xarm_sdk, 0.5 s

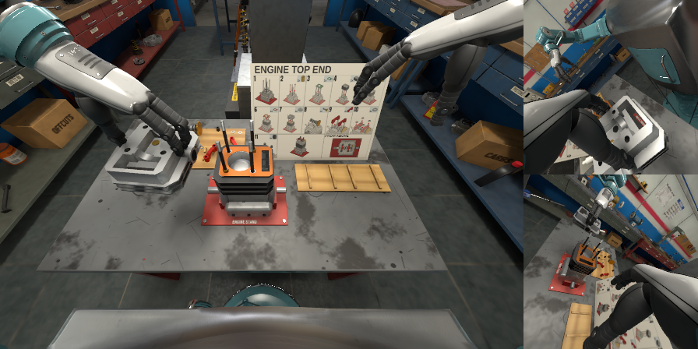R 432 -216 329, 0 0 -100, 50 87 0, 96, tips 16 -12 123, 21 105 124, 4 106 126. L 385 182 289, -1 0 -100, 7 100 0, 80, tips 14 1 125, 22 -94 125, 5 -94 125. Base. Head 0 55. Camera 181 0 497, 57 0 -82, 0 -100 0
right.set_servo_cartesian([432.1, -216.2, 328.9, -179.9, -0.1, 149.9])
right.set_gripper_position(850)
right.move_thumb(15.6, -12.4, 123.0)
right.move_index(21.3, 105.4, 123.9)
right.move_middle(3.7, 106.4, 125.5)
left.set_servo_cartesian([384.7, 181.9, 289.4, 179.7, -0.5, 176.1])
left.set_gripper_position(707)
left.move_thumb(13.9, 0.8, 125.0)
left.move_index(21.6, -93.6, 125.4)
left.move_middle(4.5, -94.4, 125.2)
base.move(0.0, 0.0, 0.0)
head.move(0.1, 54.9)

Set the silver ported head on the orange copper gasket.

right.set_servo_cartesian([431.5, -216.3, 329.2, -179.9, 0.0, 149.9])
right.set_gripper_position(846)
right.move_thumb(15.6, -12.6, 123.5)
right.move_index(21.4, 106.2, 124.4)
right.move_middle(3.7, 106.5, 125.5)
left.set_servo_cartesian([394.9, 149.3, 336.9, 180.0, -0.3, 197.9])
left.set_gripper_position(576)
left.move_thumb(16.9, -36.1, 123.0)
left.move_index(19.9, -66.0, 124.3)
left.move_middle(4.2, -80.5, 124.1)
head.move(0.0, 55.0)
